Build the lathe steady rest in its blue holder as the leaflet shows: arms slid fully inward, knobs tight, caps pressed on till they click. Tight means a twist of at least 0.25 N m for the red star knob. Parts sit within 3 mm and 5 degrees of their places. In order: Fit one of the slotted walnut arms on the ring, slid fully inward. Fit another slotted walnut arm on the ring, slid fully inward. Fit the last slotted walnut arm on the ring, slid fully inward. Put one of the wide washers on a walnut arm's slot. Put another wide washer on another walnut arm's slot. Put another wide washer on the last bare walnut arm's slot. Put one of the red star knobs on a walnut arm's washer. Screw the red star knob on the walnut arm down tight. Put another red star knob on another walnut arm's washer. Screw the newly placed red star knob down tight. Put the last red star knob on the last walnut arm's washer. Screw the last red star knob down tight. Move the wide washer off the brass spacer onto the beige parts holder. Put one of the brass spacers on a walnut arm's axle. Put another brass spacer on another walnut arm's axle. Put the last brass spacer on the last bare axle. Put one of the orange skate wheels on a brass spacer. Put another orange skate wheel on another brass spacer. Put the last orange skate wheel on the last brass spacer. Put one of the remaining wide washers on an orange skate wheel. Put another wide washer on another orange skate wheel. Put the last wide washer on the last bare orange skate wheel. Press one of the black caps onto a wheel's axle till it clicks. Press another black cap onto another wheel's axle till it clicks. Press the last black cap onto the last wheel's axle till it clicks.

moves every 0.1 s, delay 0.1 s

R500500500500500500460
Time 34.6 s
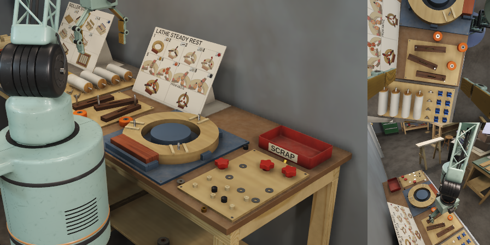C525 R422645724500600500425500434176e413471647

R501499500500502500460
R503498499500506500460
R506496498500510500460
R509495497500514500460
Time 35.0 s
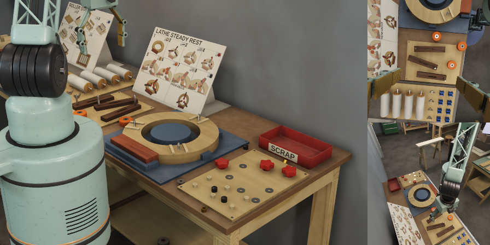C525 R423644724500600500421500438148e413471646

R511494497500516500460
R511494498500517500460
R511493498500518500460
R511493497500519500460
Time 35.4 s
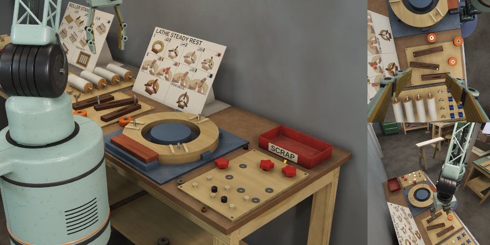C525 R427641722500600500408500460093e415470644

R511493497500519500470
R511494497499518499500
R511494497499517499500
R511494497500518500500
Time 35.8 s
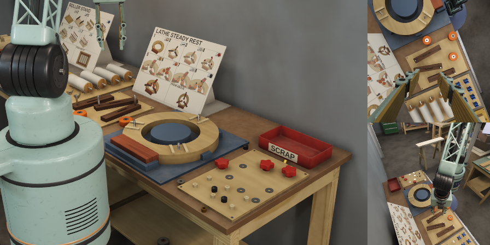C525 R433638721500600500400500491056e418468641

R511494497500518500500
R511494497500518500500
R511493497500518499500
R512493496499518499500
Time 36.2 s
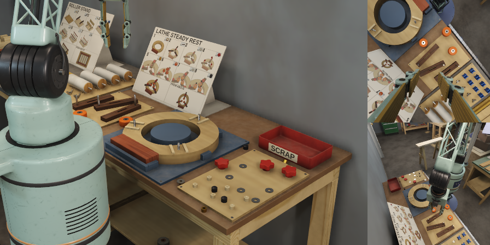C525 R438635720500600501402500519056e420467638

R511493497499518500500
R511494498500518500500
R511494497500518499500
R511494497500518499500
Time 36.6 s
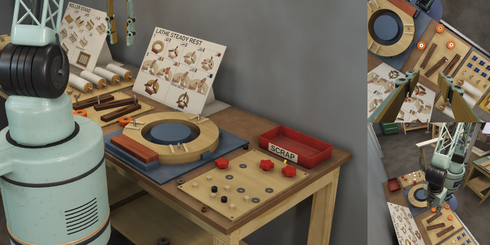C525 R442633718500600500409499542056e422466636

R511494497500517500500
R510494497499516500500
R508495498499514500500
R506497499500510500500
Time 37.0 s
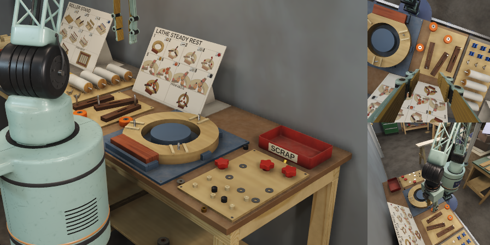C525 R446630717500600500423500564056e423465634

R504498499500505499500
hold
hold
hold
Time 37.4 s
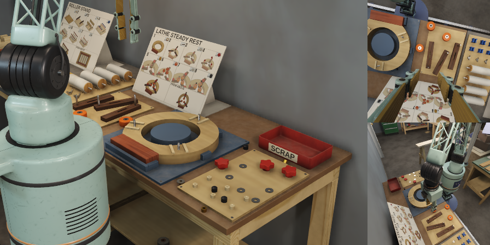C525 R448629717500600500428500569056e424465633

hold
R500501500
R500505500e500505499
R500510500e500511499
R500515500e500516499
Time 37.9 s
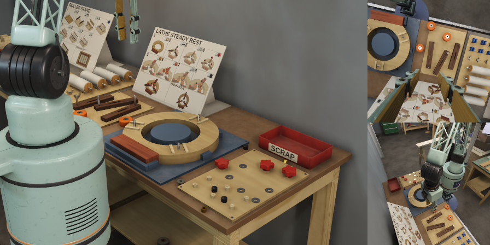C525 R448630717500600500428500569056e424466633

R500519500e500519500
R500524500e501521501
R500526500e501522503
R500523500e501521501
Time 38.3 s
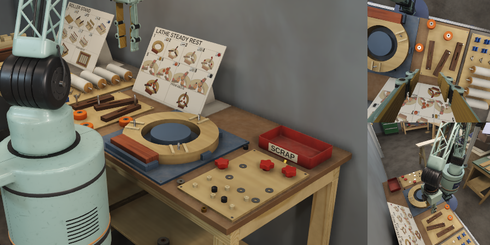C525 R448640717500600500428500569056e424476634

R500522500e500521500
R500521500e500521500
R500520500e500520499
R500520499e500520499
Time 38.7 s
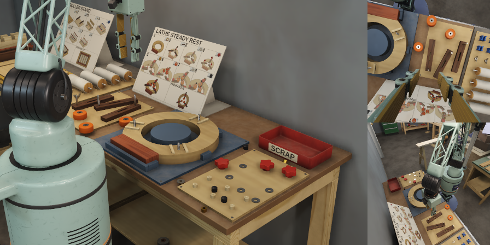C525 R448650717500600500428500569056e424486634

R500521500e500520500
R500520500e500520500
R499519500e500520499
R500520500e500520499
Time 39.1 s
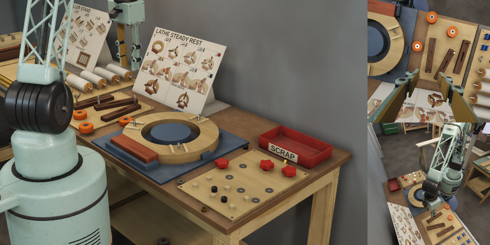C525 R448658717500600500428500569056e424492634

R500521500e500521500
R500521500e501521500
R500520500e500520499
R500520500e500520499
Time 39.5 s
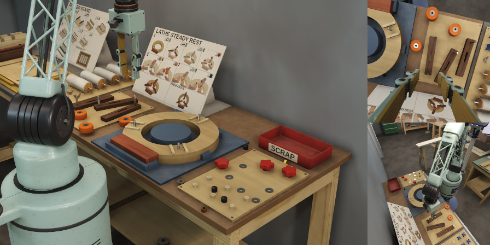C525 R448668717500600500428500569056e424504634

R500520500e500520499
R500520500e500520499
R500520500e500520499
R500521500e500520500
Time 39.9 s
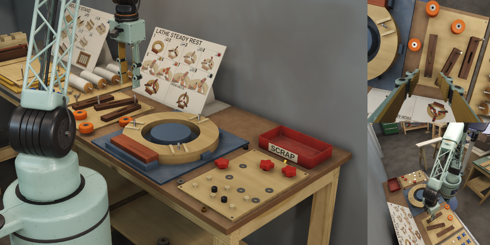C525 R448677717500600500428500569056e424512634

R500519500e500520499
R500515500e499519496
R500510500e499514496
R500505500
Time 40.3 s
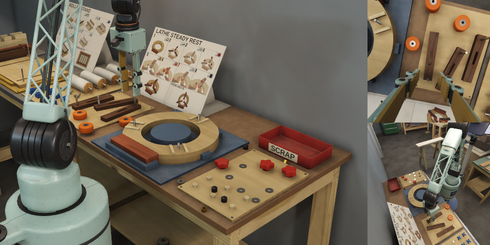C525 R448684717500600500428500569056e424520633

hold
hold
hold
hold
